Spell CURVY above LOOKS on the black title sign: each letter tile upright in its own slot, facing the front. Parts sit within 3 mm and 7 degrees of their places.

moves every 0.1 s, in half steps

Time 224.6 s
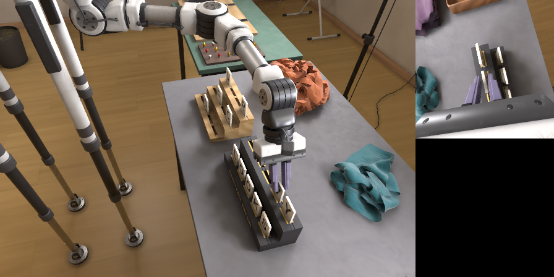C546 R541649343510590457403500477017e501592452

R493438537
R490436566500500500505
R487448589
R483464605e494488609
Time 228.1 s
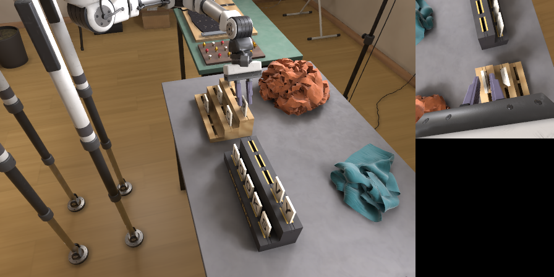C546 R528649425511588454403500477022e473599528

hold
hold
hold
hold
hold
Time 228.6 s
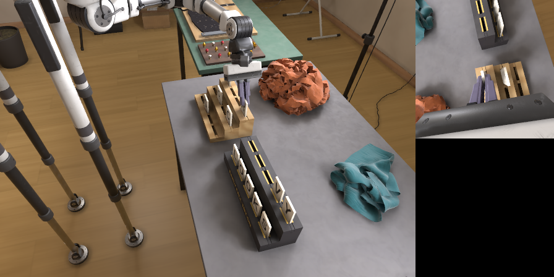C546 R528649425511588454403500477005e473599528

R500482500
R500462497
R502436487
R504422472503500500500
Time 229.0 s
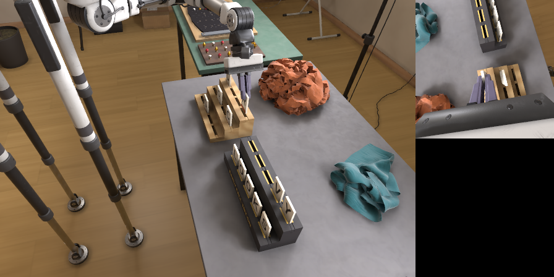C546 R529640424511588454403500477005e474595527

R509424442504500502500
R512442413504500502500
R515464393506500500500
R519480388506500500500
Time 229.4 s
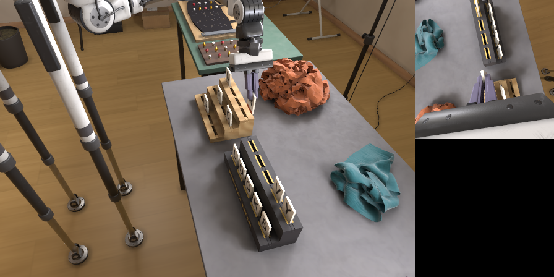C546 R531630409510590457403500477004e485586514

R519490385506500500500
R516498385506500500500
R516504385506500500500
R517508386506500500500
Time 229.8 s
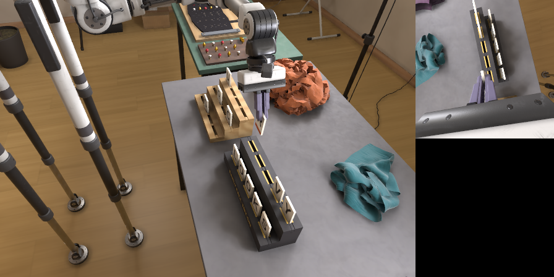C546 R534629386509592461403500477004e497581492

R517514386506500500500
R517522389506500500500
R515534404506500500500
R513540423
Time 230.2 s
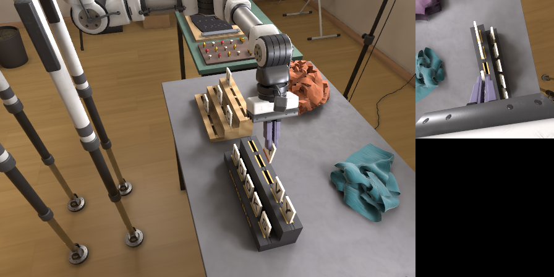C546 R537635362507594466403500477004e501582468

R509542454501500499500
R505536479
R502524496
hold
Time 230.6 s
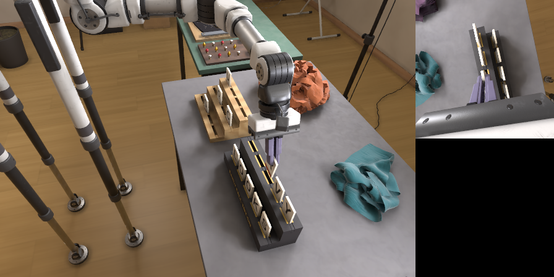C546 R538641357508594466403500477004e502585461

hold
hold
R499512499
R500524494497500500500
R500528492
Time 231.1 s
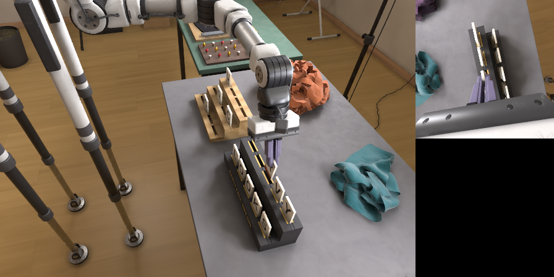C546 R538643357508594466403500477004e502586461

R502524493
R500518497494500500500
R500516503489500497500
R498516507483500497500
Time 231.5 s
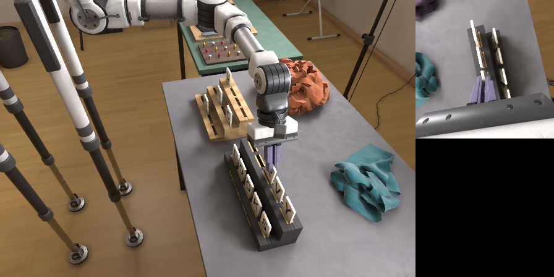C546 R538647356509592462403500477004e502589463

R498518507483500497500
R497512506487500498500
hold
R499502501500500500500
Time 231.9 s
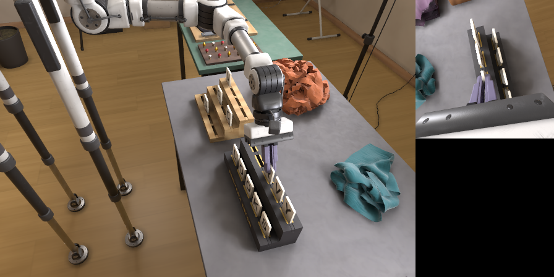C546 R538649357511588454403500477004e502593469

hold
hold
R500502500500500500512
hold
hold
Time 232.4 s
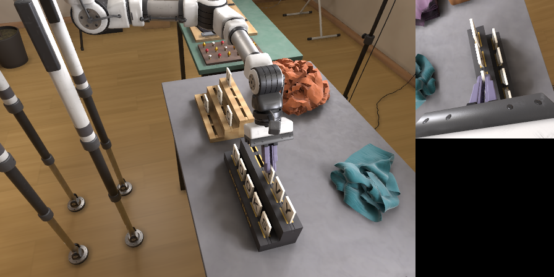C546 R538649357511588454403500477004e502593469

hold
hold
hold
R500490500
